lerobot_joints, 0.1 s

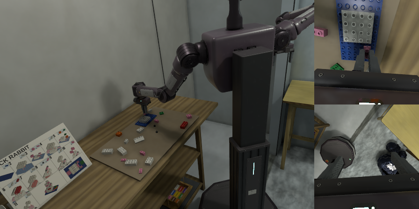R joints 0 113 -14 108 -70 18 108, 369 -491 299, 0 0 -100, 0 -100 0, 110. L joints 27 21 27 53 -49 -84 -25, 520 481 62, 0 0 -100, 65 76 0, 9. Torso joints 856. Base. Camera -957 487 864, 89 -6 -46, -15 -98 -15
{"right_j1.pos": 0.3, "right_j2.pos": 112.7, "right_j3.pos": -14.3, "right_j4.pos": 107.5, "right_j5.pos": -69.7, "right_j6.pos": 17.6, "right_j7.pos": 107.8, "right_grip.pos": 100, "left_j1.pos": 26.9, "left_j2.pos": 21.0, "left_j3.pos": 27.4, "left_j4.pos": 52.8, "left_j5.pos": -49.1, "left_j6.pos": -84.0, "left_j7.pos": -25.5, "left_grip.pos": 8, "t1.pos": 856.5, "forward.pos": 0.0, "left.pos": 0.0, "turn_left.pos": 0.0}

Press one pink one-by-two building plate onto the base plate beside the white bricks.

{"right_j1.pos": 0.3, "right_j2.pos": 112.7, "right_j3.pos": -14.4, "right_j4.pos": 107.5, "right_j5.pos": -69.7, "right_j6.pos": 17.6, "right_j7.pos": 107.8, "right_grip.pos": 100, "left_j1.pos": 26.7, "left_j2.pos": 22.4, "left_j3.pos": 24.4, "left_j4.pos": 49.6, "left_j5.pos": -46.6, "left_j6.pos": -79.9, "left_j7.pos": -26.4, "left_grip.pos": 0, "t1.pos": 856.5, "forward.pos": 0.0, "left.pos": 0.0, "turn_left.pos": 0.0}
